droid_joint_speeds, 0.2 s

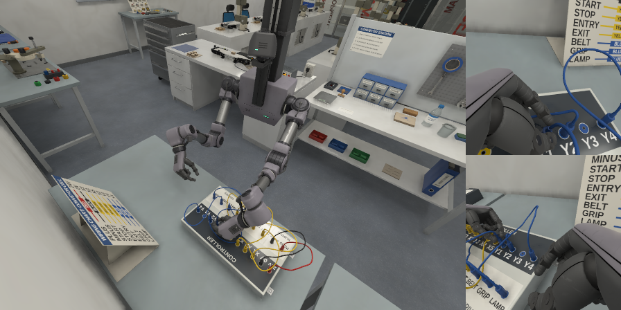R joints 40 -9 96 32 -100 29, 610 -61 153, -20 68 -71, 98 15 -13, 11, tips 15 28 124, 22 65 126, 5 43 74, -11 40 66, -27 37 59. L joints 62 4 44 42 -82 10, 721 153 93, -26 -66 -71, -96 16 21, 1, tips 15 -34 124, 21 -57 126, 5 -44 74, -11 -40 66, -27 -38 59. Torso joints 338. Base. Camera 1106 406 936, -64 -35 -68, -52 85 6

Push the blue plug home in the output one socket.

[0.00, 0.00, 0.00, 0.00, 0.00, 0.00, 0.88, 0.000, 0.000, 0.000, 0.000, 0.000, 0.000, 0.000, 0.000, 0.000, 0.000, 0.000, 0.000, 0.000, 0.000, 0.000, 0.00, 0.00, 0.00, 0.00, 0.00, 0.00, 1.00, 0.000, -0.014, 0.000, 0.004, 0.012, 0.001, 0.000, 0.000, 0.000, 0.000, 0.000, 0.000, 0.000, 0.000, 0.000, 0.000, 0.000, 0.000, 0.00]
